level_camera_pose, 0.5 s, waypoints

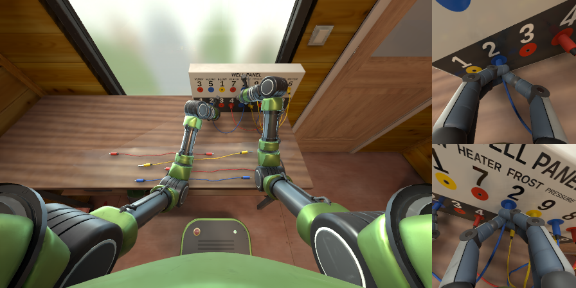R 144 466 624, 1 55 83, 89 -38 24, 0, tips 0 -5 144, 12 0 144, -12 8 147. L -22 572 625, -1 56 83, 89 38 -25, 0, tips 0 5 143, 12 0 143, -12 -8 147. Base. Head 0 56. Camera 639, 0 83 56, 100 0 0
R536617406501555583589462524000t500500500i500500500m500500500 L495643406499556583589538475000t500500500i500500500m500500500 B500500500 E500500

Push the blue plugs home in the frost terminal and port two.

R536617406500554584589462525001t500520489i500489494m500479490 L495643406500555584589538475000t500483490i500509495m500519491 B501500500
